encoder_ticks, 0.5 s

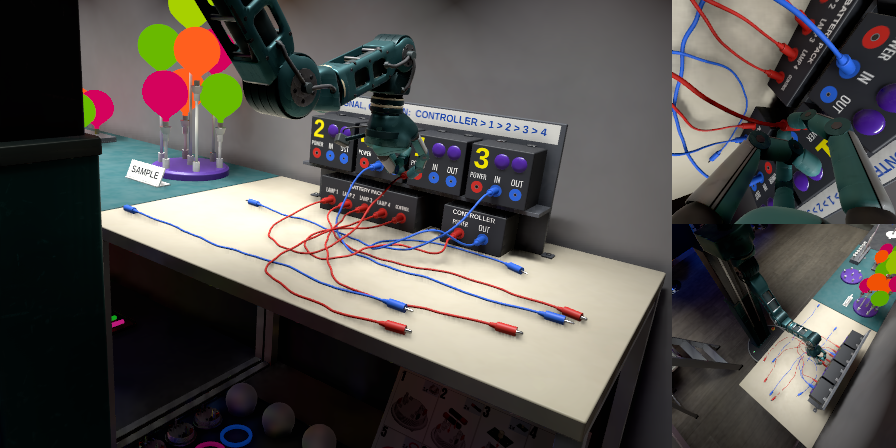R joints 7 32 77 -1 -110 -6, 636 -61 135, 63 -2 -78, 78 -2 63, 21, tips 0 30 107, 12 7 150, -11 6 149. Torso joints 724. Base. Camera -373 -567 367, 80 52 -29, 56 -82 8
2128,2411,2925,2041,794,1983,21,0,30,107,12,7,150,-11,6,149,724,0,0,2048

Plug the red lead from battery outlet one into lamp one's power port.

2129,2463,2834,2045,785,1983,20,0,30,107,-10,-6,133,11,-7,133,724,0,0,2048
